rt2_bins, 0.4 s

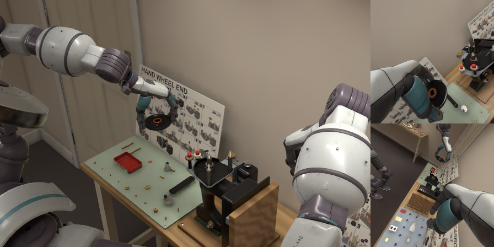R 686 -416 1168, -2 -17 -99, 10 98 -17, 4, tips 22 40 153, 24 76 155, 8 54 93. L 650 134 1104, 1 -1 -100, -96 26 -1, 85, tips 21 -4 154, 34 -109 155, 9 -108 155. Base. Camera -111 -908 1948, 53 63 -56, 75 -67 -4

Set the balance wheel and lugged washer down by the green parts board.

0 128 128 128 128 128 128 246 128 128 128 128 128 128 128 128 128 124 154 57 128 129 109 105 128 128 128 128 128 128 128 128 128 128 128 128
